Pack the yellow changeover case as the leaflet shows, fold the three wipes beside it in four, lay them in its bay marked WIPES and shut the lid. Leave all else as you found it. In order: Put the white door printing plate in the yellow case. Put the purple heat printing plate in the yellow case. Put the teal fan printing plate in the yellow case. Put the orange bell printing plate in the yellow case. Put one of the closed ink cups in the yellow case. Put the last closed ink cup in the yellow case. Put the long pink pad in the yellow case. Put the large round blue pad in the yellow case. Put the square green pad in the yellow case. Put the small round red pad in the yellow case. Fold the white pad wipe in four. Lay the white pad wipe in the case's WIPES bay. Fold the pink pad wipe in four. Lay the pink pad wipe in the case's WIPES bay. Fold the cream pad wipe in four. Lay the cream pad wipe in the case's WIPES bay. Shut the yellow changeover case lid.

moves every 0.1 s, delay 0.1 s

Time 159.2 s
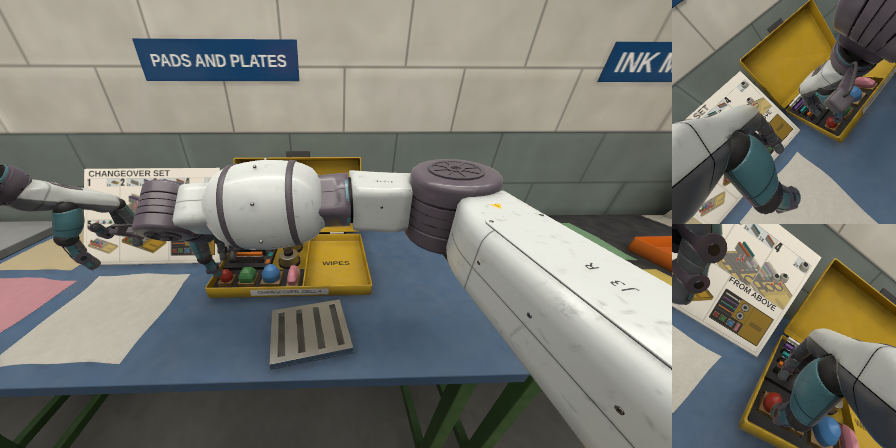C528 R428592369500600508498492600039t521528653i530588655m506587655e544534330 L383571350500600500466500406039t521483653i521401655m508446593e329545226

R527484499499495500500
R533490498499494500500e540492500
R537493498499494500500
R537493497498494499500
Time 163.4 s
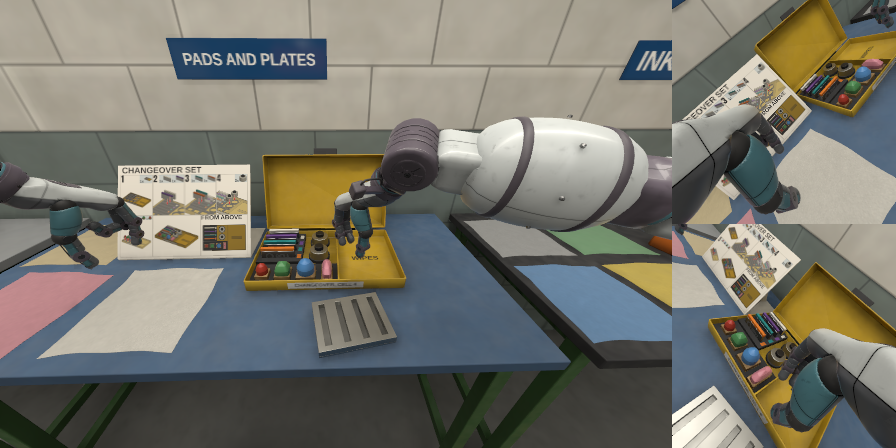C528 R511575362500600500450500586039t521528653i530588655m506587655e632532301 L383569350500600500466500406039t521483653i521401655m508446593e329545225

B493534501
B492536501
B492537500
B491538500
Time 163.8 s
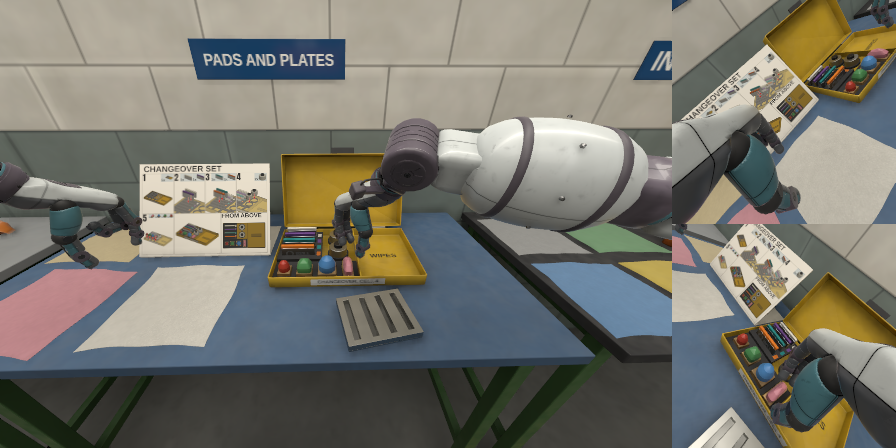C528 R511575362500600500450500586039t521528653i530588655m506587655e632532301 L383569350500600500466500406039t521483653i521401655m508446593e329545225

B491539500
B491540500
B492541500
B491541500
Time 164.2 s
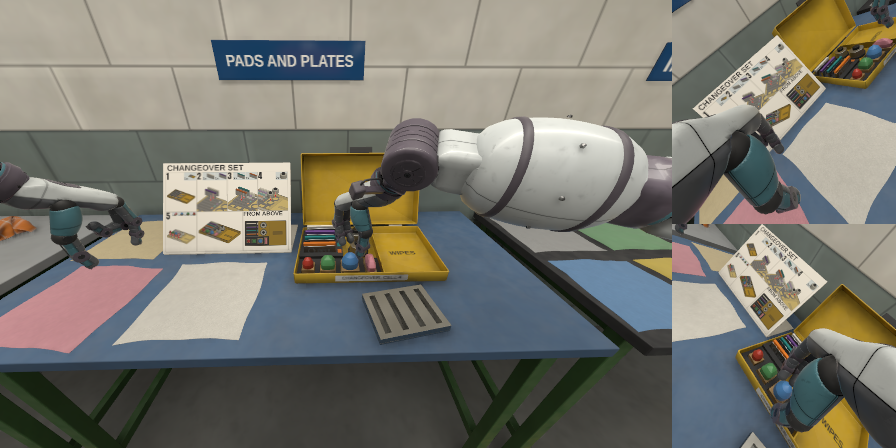C528 R511575362500600500450500586039t521528653i530588655m506587655e634532301 L383569350500600500466500406039t521483653i521401655m508446593e331545226

B491541500
B491541500
B491541500
B491541500
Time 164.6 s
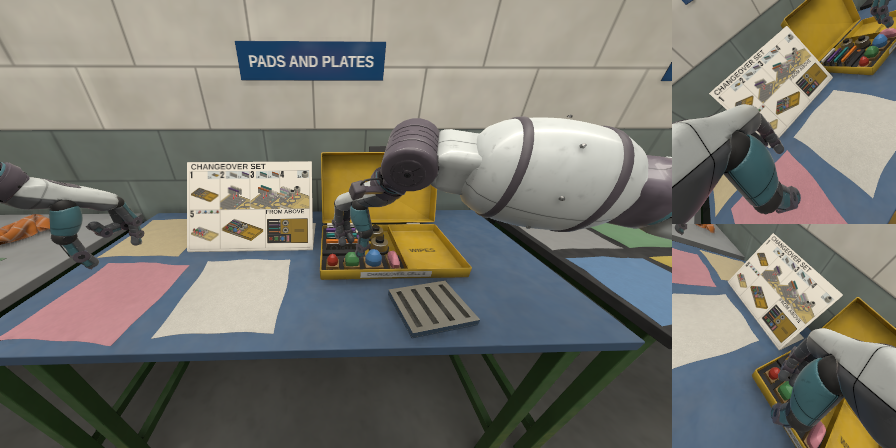C528 R511575362500600500450500586039t521528653i530588655m506587655e634532301 L383569350500600500466500406039t521483653i521401655m508446593e332545226

B491540500
B491540500
B492539500
B492538501
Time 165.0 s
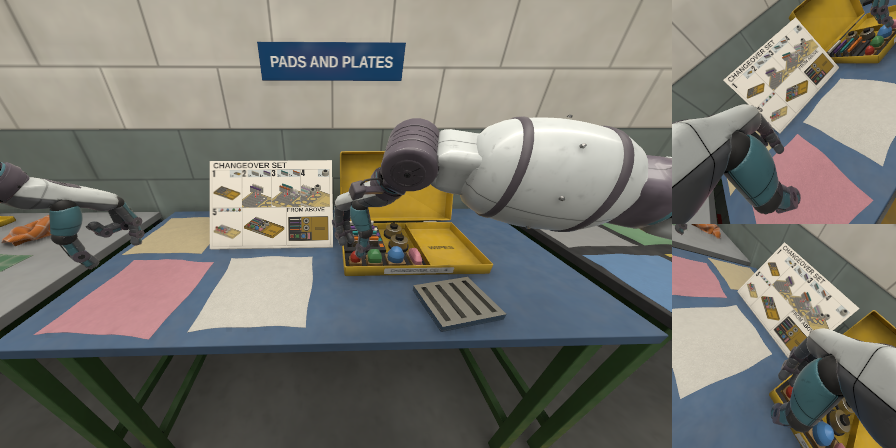C528 R511575362500600500450500586039t521528653i530588655m506587655e634532301 L383569350500600500466500406039t521483653i521401655m508446593e331545226

B492536501
B492535500
B493534500
B493533500
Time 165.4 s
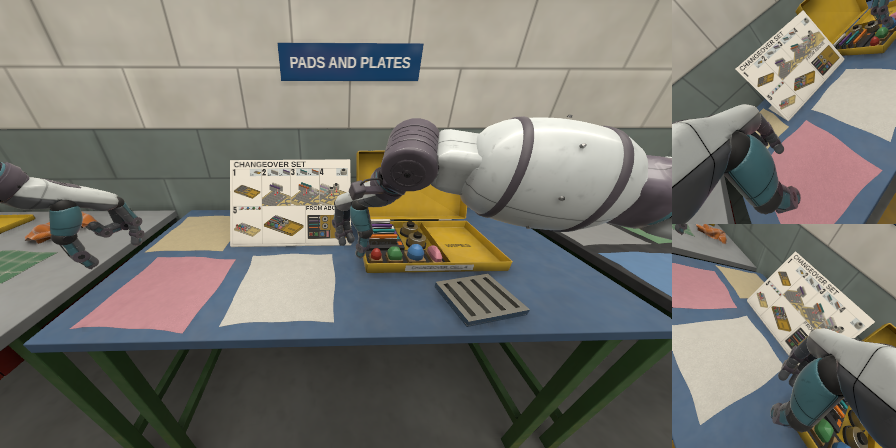C528 R511575362500600500450500586039t521528653i530588655m506587655e634532301 L383569350500600500466500406039t521483653i521401655m508446593e331545226

B493531500
B494529500
B494527500
B495525500
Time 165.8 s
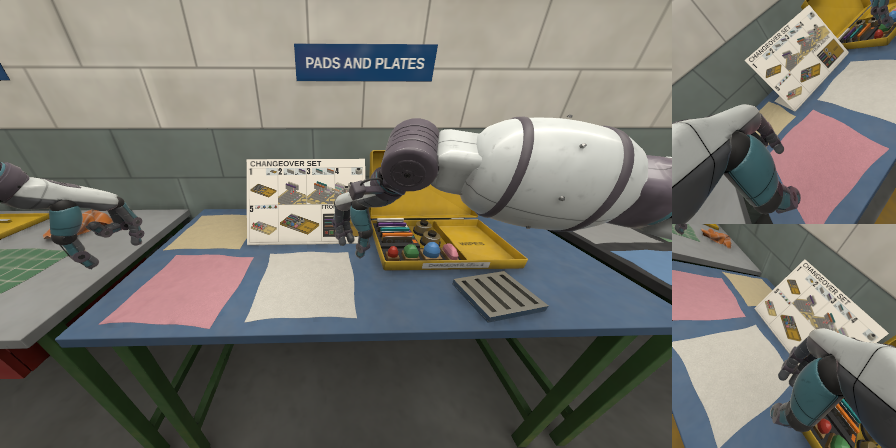C528 R511575362500600500450500586039t521528653i530588655m506587655e634532301 L383569350500600500466501406039t521483653i521401655m508446593e331545226

B495522500
B495520500
B496518500
B497516500
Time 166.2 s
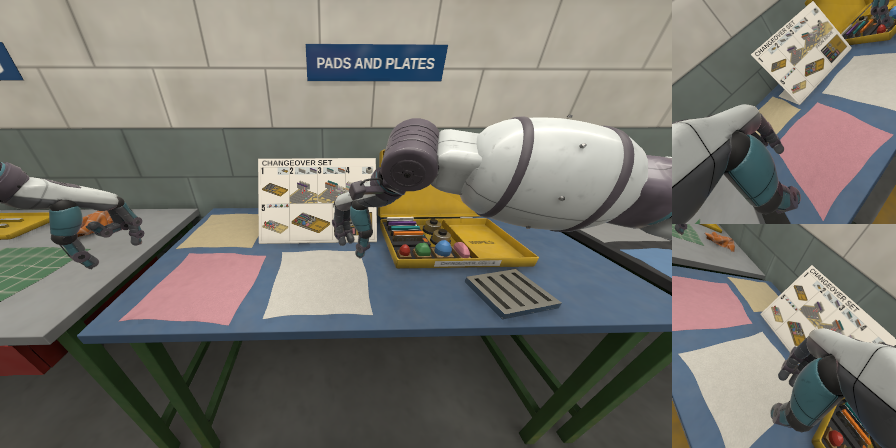C528 R511575362500600500450500586039t521528653i530588655m506587655e632532301 L383569350500600500466501406039t521483653i521401655m508446593e329545225

B497513500
B498510500
B498508500
B499505500
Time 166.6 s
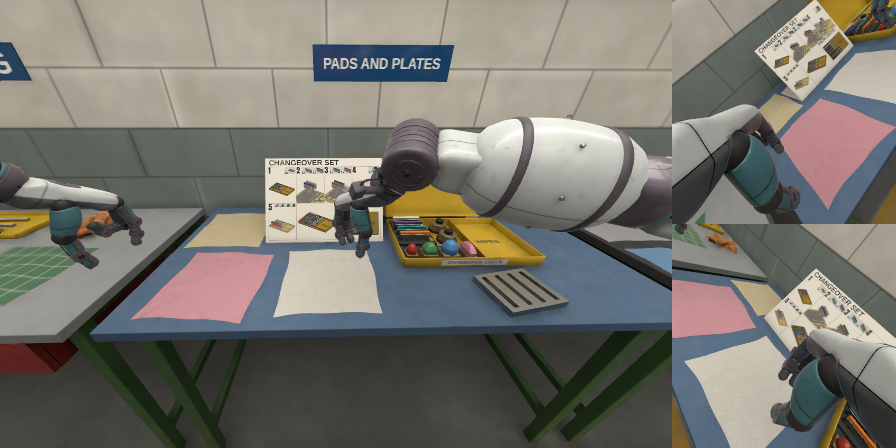C528 R511575362500600500450500586039t521528653i530588655m506587655e632532301 L383569350500600500466500406039t521483653i521401655m508446593e329545225

hold
hold
hold
hold
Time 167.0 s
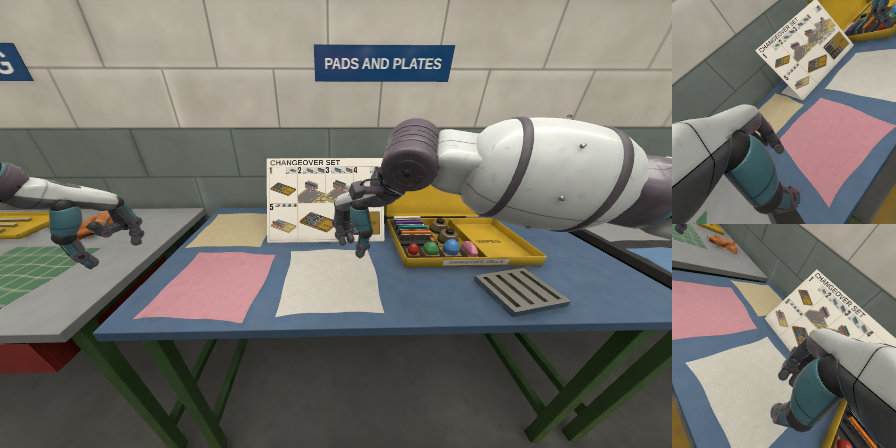C528 R511575362500600500450500586039t521528653i530588655m506587655e632532301 L383569350500600500466500406039t521483653i521401655m508446593e329545225

hold
hold
Lt500502500i501497500m500500502
Lt500509502i502488502m499499518
